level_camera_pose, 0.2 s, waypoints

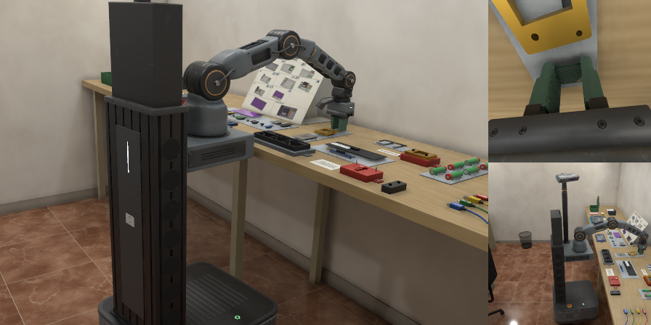R 391 400 1835, 1 100 1, -63 0 77, 27. Base. Camera 422, 1 29 96, 100 -4 0
R598600709501600501437500577027 B500500500

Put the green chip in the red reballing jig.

R598599709501600501437500577024
